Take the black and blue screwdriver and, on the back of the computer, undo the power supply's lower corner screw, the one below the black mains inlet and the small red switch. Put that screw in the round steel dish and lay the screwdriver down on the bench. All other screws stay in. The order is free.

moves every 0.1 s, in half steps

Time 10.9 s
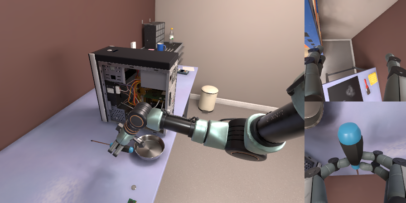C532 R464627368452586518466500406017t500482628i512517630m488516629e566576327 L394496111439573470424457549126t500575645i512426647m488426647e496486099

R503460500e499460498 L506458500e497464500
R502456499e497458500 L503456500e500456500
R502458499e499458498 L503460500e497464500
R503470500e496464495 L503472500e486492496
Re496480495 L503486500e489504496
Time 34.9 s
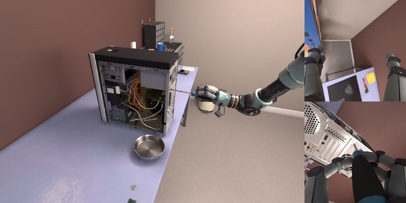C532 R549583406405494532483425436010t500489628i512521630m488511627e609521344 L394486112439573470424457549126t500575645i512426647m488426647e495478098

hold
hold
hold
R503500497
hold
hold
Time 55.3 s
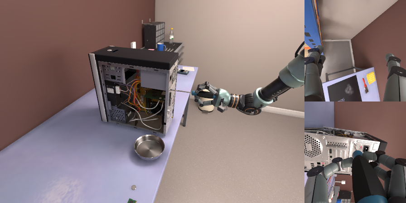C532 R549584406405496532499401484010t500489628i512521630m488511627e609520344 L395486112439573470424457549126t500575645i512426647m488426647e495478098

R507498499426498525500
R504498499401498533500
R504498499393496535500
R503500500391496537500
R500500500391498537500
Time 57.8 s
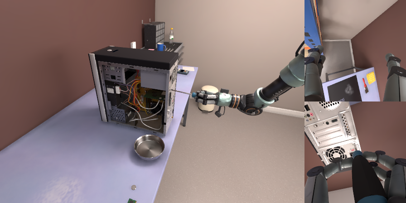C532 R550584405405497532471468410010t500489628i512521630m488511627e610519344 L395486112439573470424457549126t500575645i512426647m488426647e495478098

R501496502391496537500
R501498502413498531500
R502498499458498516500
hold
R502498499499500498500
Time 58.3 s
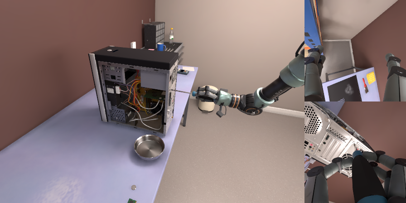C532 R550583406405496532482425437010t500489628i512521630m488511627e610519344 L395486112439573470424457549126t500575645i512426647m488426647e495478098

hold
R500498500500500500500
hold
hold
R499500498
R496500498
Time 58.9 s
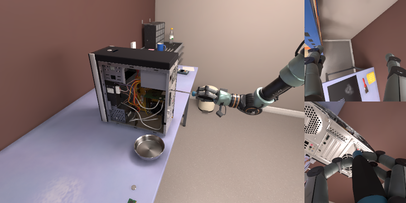C532 R549584406405496532481425437010t500489628i512521630m488511627e609519344 L395486112439573470424457549126t500575645i512426647m488426647e495478098

R493498501
R491498502
hold
hold
hold
hold
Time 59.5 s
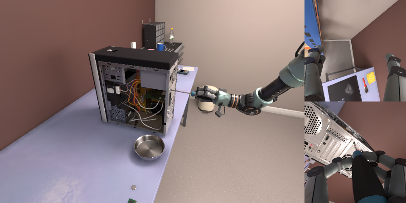C532 R549584406405496532481425437010t500489628i512521630m488511627e609519344 L395486111439573470424457549126t500575645i512426647m488426647e495478098

R494498500543502486500
R494498500588502470500
R494498500606502463500
R494498500607504462500
R494500500609504463500
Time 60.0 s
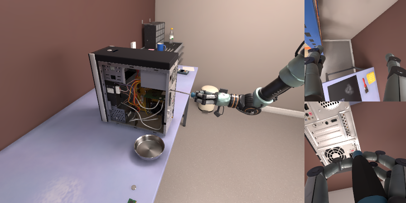C532 R549584406405497532469491406010t500489628i512521630m488511627e609519345 L395486111439573470424457549126t500575645i512426647m488426647e495478098

R494500502606502463500
R494500502606504463500
R494498502609504463500
R494500502609504463500
R494500502609502463500
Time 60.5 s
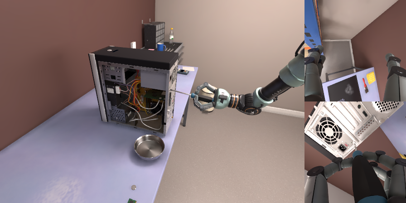C532 R549584406405498532480581446010t500489628i512522630m488511627e609519344 L395486111439573470424457549126t500575645i512426647m488426647e495478098

R494498502607502465500
R494498502607504465500
R494498502609504463500
R494496502609504463500
R494496502609504463500
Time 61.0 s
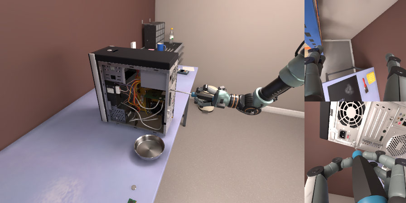C532 R549585406405498533512591540010t500489628i512522630m488511627e609519345 L395486111439573470424457549126t500575645i512426647m488426647e495478098

R494496502607502465500
R494496502607502465500
R494496502609504463500
R493496501609504463500
R493494501609502463500
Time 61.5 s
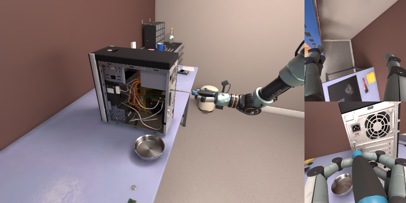C532 R549584406406498533533508594010t500489628i512521630m488511627e609519345 L395486111439573470424457549126t500575645i512426647m488426647e495478098

R493496501607502465500
R493496501610502462500
R493496501610502462500
R493496498609502463500
R493496498609502463500
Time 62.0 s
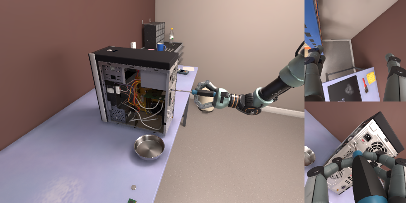C532 R549584406406497533521417552010t500489628i512521630m488511627e609519344 L395486111439573470424457549126t500575645i512426647m488426647e495478098

R492496499607502465500
R492496499606502463500
R492496499575502474500
R493496501533500489500
R493498501509500498500
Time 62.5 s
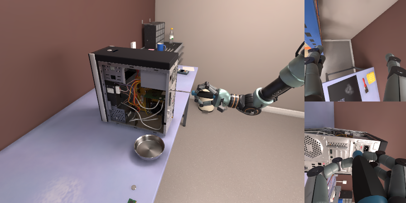C532 R549584406406496533498402482010t500489628i512521630m488511627e609519344 L395486111439573470424457549126t500575645i512426647m488426647e495478098

hold
hold
R502498499
R507498496493498501500
R509498498457498514500
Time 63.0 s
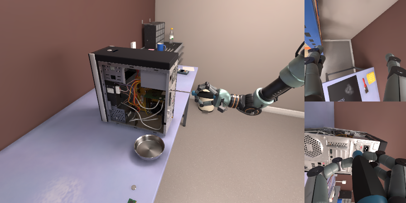C532 R549584406405496532498401484010t500489628i512521630m488511627e609519344 L395486111439573470424457549126t500575645i512426647m488426647e495478098

R506498498416498528500
R504498499396498536500
R503500500394496537500
R503500500394496537500
R503500500391496537500
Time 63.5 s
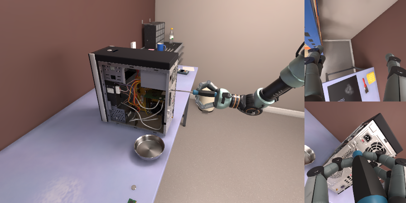C532 R550584406406497533526430566010t500489628i512521630m488511627e610519344 L395486112439573470424457549126t500575645i512426647m488426647e495478098

R502500499393496535500
R500500500396498536500
R500500500396498536500
R500498497391496537500
R502498496394496537500
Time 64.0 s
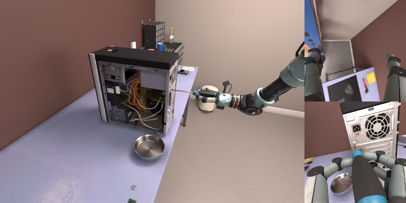C532 R550584406406498533531527591010t500489628i512521630m488511627e610519344 L394486112439573470424457549126t500575645i512426647m488426647e495478098

R502500499393498535500
R502500499396498536500
R500498497396496536500
R500498497393496535500
R500498497394496534500
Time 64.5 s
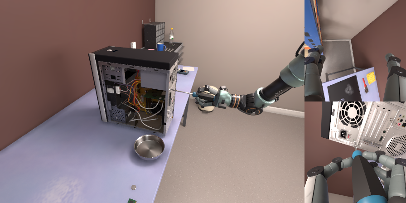C532 R550584406405498532506597523010t500489628i512521630m488511627e610519344 L395486112439573470424457549126t500575645i512426647m488426647e495478098

R500498497393498535500
R502498499393498535500
R502498499396498536500
R503496497394498537500
R500496497394496537500
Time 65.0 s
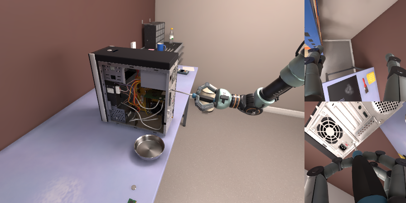C532 R550584405405498532475568431010t500489628i512521630m488511627e610519344 L395486112439573470424457549126t500575645i512426647m488426647e495478098

R502496499394496537500
R502498499393498535500
R502498499393496535500
R500496500393496535500
R503496500393498535500
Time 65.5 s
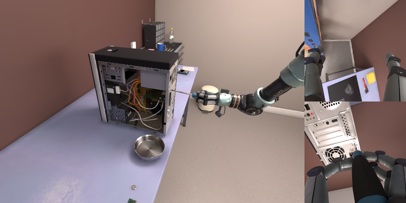C532 R550584405405497531471471409010t500489628i512521630m488511627e610519344 L395486112439573470424457549126t500575645i512426647m488426647e495478098

R502498499396498536500
R503498500426498525500
R503498500468498512500
hold
hold
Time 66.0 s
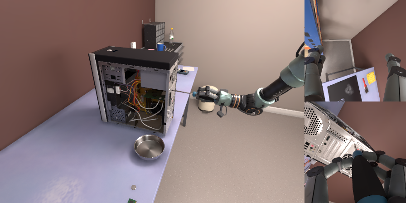C532 R550584405405496532482423438010t500489628i512521630m488511627e610519344 L395486112439573470424457549126t500575645i512426647m488426647e495478098

R497498500
R494498502
R490498504
R490498504
R493498501
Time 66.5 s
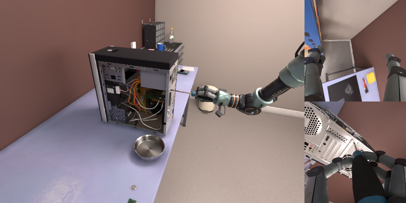C532 R549584406405496532482424438010t500489628i512521630m488511627e609520344 L395486112439573470424457549126t500575645i512426647m488426647e495478098

R493498501
hold
hold
R493498501545502485500
R493498501590504469500
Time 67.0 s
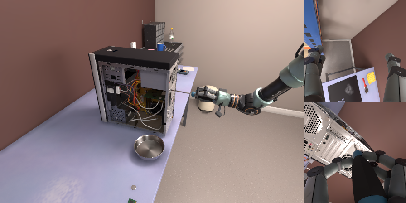C532 R549584406405496532479433429010t500489628i512521630m488511627e609520344 L395486111439573470424457549126t500575645i512426647m488426647e495479098

R493500501607504462500
R493500501607504462500
R493500501609502463500
R493500504610502462500
R493500504609504463500
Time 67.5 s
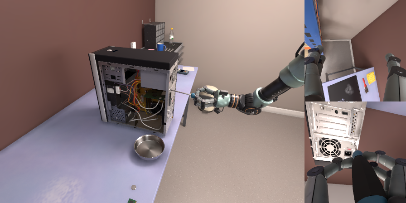C532 R549584406405497531470532410010t500489628i512522630m488511627e609519344 L395486111439573470424457549126t500575645i512426647m488426647e495478098

R493500504609504463500
R493500504607504465500
R493498504610504462500
R493498504609504463500
R493498504610504462500
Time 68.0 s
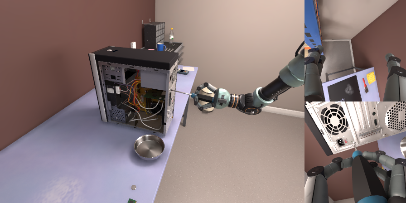C532 R549585406405498532493599484010t500489628i512522630m488511627e609519344 L395486111439573470424457549126t500575645i512426647m488426647e495478098

R493498504609504463500
R493498504612504463500
R493498504607504465500
R493496504607504465500
R493496504612502463500
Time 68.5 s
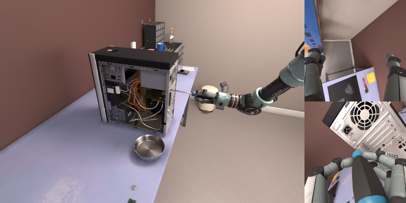C532 R549585406406498533524563574010t500489628i512521630m488511627e609519344 L395486111439573470424457549126t500575645i512426647m488426647e495478098

R493496504603502466500
R493496501564502479500
hold
R493496501504500499500
hold
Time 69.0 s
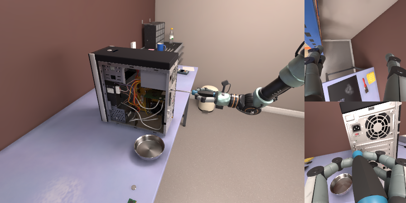C532 R549584407406498533532516593010t500489628i512521630m488511627e609519344 L395486111439573470424457549126t500575645i512426647m488426647e495478098

hold
R493498501
R494498500498500501500
R499498498494500502500
R503498497490500504500
R512500492490500504500
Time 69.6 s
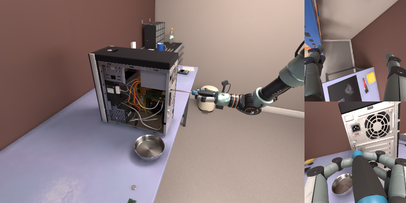C532 R549584407406498533532521593010t500489628i512521630m488511627e609519344 L395486112439573470424457549126t500575645i512426647m488426647e495478098

R524502485493500504500
R533512471497504503500
R534524457501506502500
R518538439506510500500
R495550427509512498500
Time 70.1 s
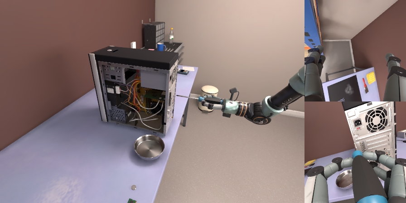C532 R556590397407496537536523591010t500489628i512521630m488511627e615522338 L395486112439573470424457549126t500575645i512426647m488426647e495478098

R466556428510514496500
R439558434510514494500
R420552445509514489500
R405550453506514489500
R401548459506514489500
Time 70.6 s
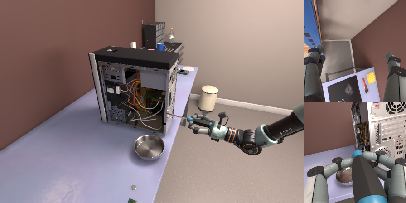C532 R539605381413498550549512586010t500489628i512521630m488511627e617538324 L395486111439573470424457549126t500575645i512426647m488426647e495478098

R399546464505514488500
R398542462502514487500
R400540465499512487500
R399540466498508486500
R397540468497506484500
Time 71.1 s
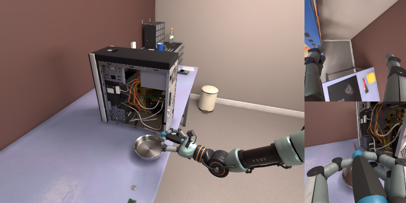C532 R510618371420505560561504579010t500489628i512521630m488511627e606558309 L395486111439573470424457549126t500575645i512426647m488426647e495478098

R399540469497504484500
R399540469497502484500
R399540466495500486500
R399540466492498485500
R404540470491494487500
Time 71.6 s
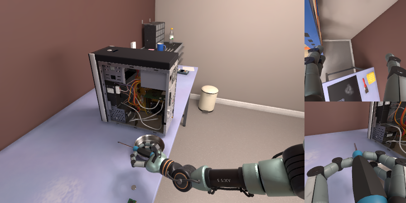C532 R481629362423518562562498578010t500489628i512521630m488511627e584572298 L394486111439573470424457549126t500575645i512426647m488426647e495478098

R415540473491492487500
R433542481494492490500
R451544490496494493500
R472542498
R487532503
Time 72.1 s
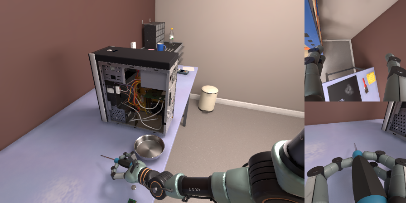C532 R464641358422526557558497581010t500489628i512521630m488511627e565575297 L394486111439573470424457549126t500575645i512426647m488426647e495479098

R497522505499500498500
R500510503
R501502502
hold
hold
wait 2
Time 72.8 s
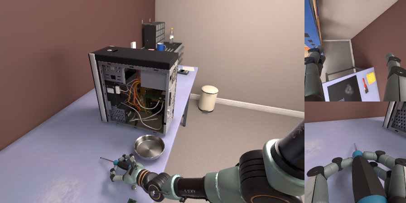C532 R463644358422527556558497581010t500489628i512521630m488511627e561575298 L394486111439573471424457549126t500575645i512426647m488426647e495479098

R503500503
hold
hold
R504498502
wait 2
R501506502497500500500t500508494i500492497m500498499
